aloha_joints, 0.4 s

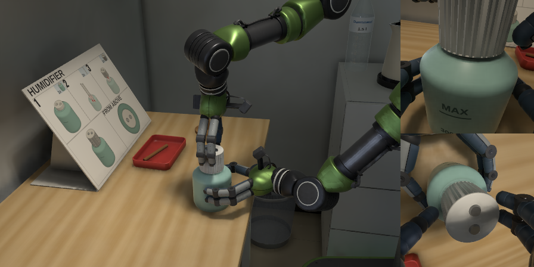R joints -38 28 56 -14 -102 -40, 509 120 126, 6 29 -95, 20 93 30, 64, tips 0 -41 145, 12 40 146, -12 40 147. L joints -5 -2 41 134 -56 -59, 508 124 55, 99 -4 -11, -4 -100 0, 82, tips 0 50 145, 12 -49 145, -12 -49 145. Torso joints 753. Base. Camera 475 941 589, 6 -89 -44, -100 -5 -4
[-0.092, -0.036, 0.710, 2.333, -0.979, -1.034, 0.65, 0.000, 0.050, 0.145, 0.012, -0.049, 0.145, -0.012, -0.049, 0.145, -0.671, 0.492, 0.981, -0.247, -1.779, -0.702, 0.50, 0.000, -0.041, 0.145, 0.012, 0.040, 0.146, -0.012, 0.040, 0.147, 0.753, 0.000, 0.000, 0.000]

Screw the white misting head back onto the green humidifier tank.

[-0.092, -0.037, 0.712, 2.333, -0.978, -1.034, 0.53, 0.000, 0.023, 0.143, 0.012, -0.027, 0.143, -0.012, -0.028, 0.143, -0.671, 0.499, 0.971, -0.393, -1.428, -1.665, 0.51, 0.000, -0.041, 0.145, 0.012, 0.040, 0.147, -0.012, 0.040, 0.147, 0.753, 0.000, 0.000, 0.000]
